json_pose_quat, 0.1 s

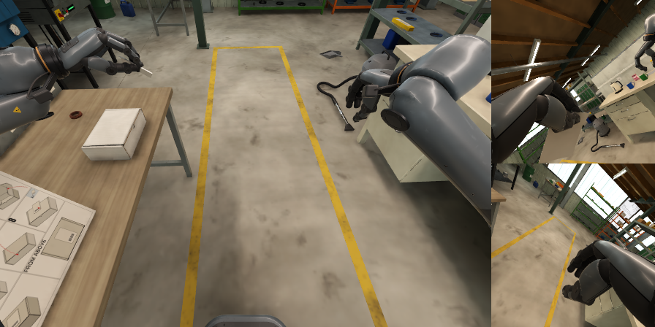R 561 -266 1151, 21 0 -98, 98 -1 21, 26, tips 17 26 124, 25 68 124, 6 69 124, -15 69 121. L 636 266 1224, 44 -63 -64, -36 53 -77, 0, tips 17 -43 123, 24 -55 124, 6 -53 124, -13 -51 119. Base. Head 0 50. Camera 126 0 1465, 64 0 -77, 0 -100 0
{"right": {"position": [0.561, -0.266, 1.151], "rotation": [0.073, 0.705, 0.701, 0.075], "gripper": 0.026, "thumb": [0.017, 0.026, 0.124], "index": [0.025, 0.068, 0.124], "middle": [0.006, 0.069, 0.124], "ring": [-0.015, 0.069, 0.121]}, "left": {"position": [0.636, 0.266, 1.224], "rotation": [0.129, -0.270, 0.864, -0.405], "gripper": 0.000, "thumb": [0.017, -0.043, 0.123], "index": [0.024, -0.055, 0.124], "middle": [0.006, -0.053, 0.124], "ring": [-0.013, -0.051, 0.119]}, "base": [0.000, 0.000, 0.000], "head": [0.002, 0.872]}

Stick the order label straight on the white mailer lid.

{"right": {"position": [0.562, -0.266, 1.151], "thumb": [0.017, 0.025, 0.124]}, "left": {"position": [0.636, 0.266, 1.223], "thumb": [0.019, -0.061, 0.115], "index": [0.023, -0.041, 0.117], "middle": [0.006, -0.045, 0.119], "ring": [-0.013, -0.049, 0.119]}, "base": [0.028, 0.000, -0.002]}
